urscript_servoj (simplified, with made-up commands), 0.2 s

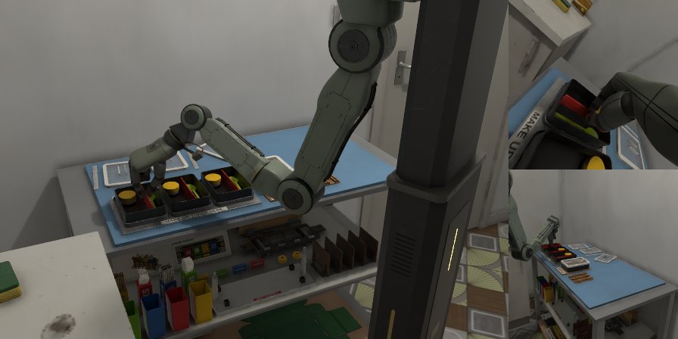R joints -9 12 108 27 -82 -46, 609 185 893, 21 2 -98, 53 84 14, 0, tips 20 47 148, 22 64 150, 8 54 76, -14 52 68. Torso joints 644. Base. Camera -414 986 1599, 55 -70 -45, -78 -62 1
servoj([-0.1522, 0.2071, 1.8810, 0.4639, -1.4263, -0.8091])
rq_move(255)
set_thumb([0.020, 0.047, 0.148])
set_index([0.022, 0.064, 0.150])
set_middle([0.008, 0.054, 0.076])
set_ring([-0.014, 0.052, 0.068])
set_torso([0.644])
set_base([0.000, 0.000, 0.0000])

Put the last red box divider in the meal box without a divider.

servoj([-0.1533, 0.2065, 1.8816, 0.4628, -1.4253, -0.8095])
set_thumb([0.021, 0.055, 0.146])
set_index([0.023, 0.056, 0.147])
